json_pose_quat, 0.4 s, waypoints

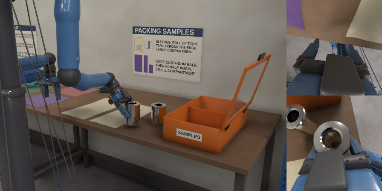R 346 -334 75, 0 -70 -71, -100 0 0, 83. L 276 197 94, 0 0 -100, 0 -100 0, 94. Base. Camera -796 -1157 560, 80 53 -27, 55 -83 0
{"right": {"position": [0.346, -0.334, 0.075], "rotation": [0.269, 0.653, -0.654, 0.270], "gripper": 0.083}, "left": {"position": [0.276, 0.197, 0.094], "rotation": [0.001, -1.000, 0.000, -0.002], "gripper": 0.094}, "base": [0.000, 0.000, 0.000]}

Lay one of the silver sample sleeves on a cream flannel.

{"right": {"position": [0.350, -0.332, 0.076], "rotation": [0.272, 0.653, -0.653, 0.271], "gripper": 0.074}, "left": {"position": [0.280, 0.199, 0.093], "rotation": [0.000, -1.000, 0.000, 0.000]}, "base": [0.059, 0.019, 0.002]}
